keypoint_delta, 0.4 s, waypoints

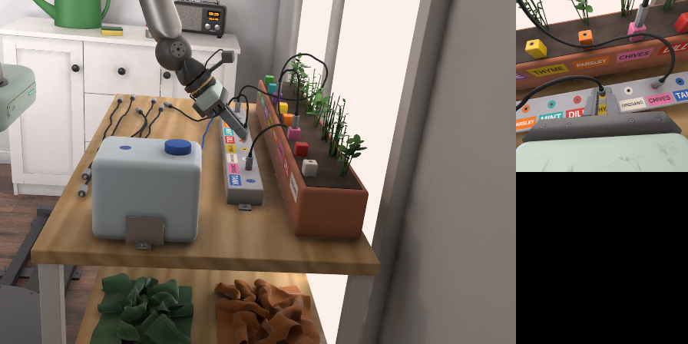R 1 390 1207, 71 71 -1, -1 0 -100, 13. Base. Camera 470, 4 37 93, 100 -10 0

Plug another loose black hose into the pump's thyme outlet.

R503504501499501487500500512 B500500500
